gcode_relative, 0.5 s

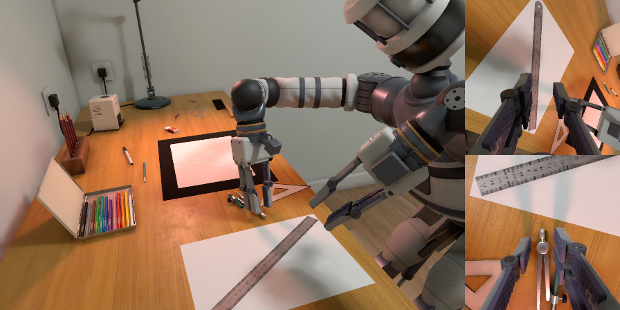R 449 -29 784, 0 29 -96, 95 30 9, 29. L 396 168 884, 61 -30 -73, 49 -58 65, 28. Camera 633 573 1201, -19 -88 -43, -97 24 -6

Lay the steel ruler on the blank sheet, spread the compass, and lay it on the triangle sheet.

T1 G91 G1 X-0.1 Y2.7 Z-8.1 A0.0 B0.0 C0.0 S8.1
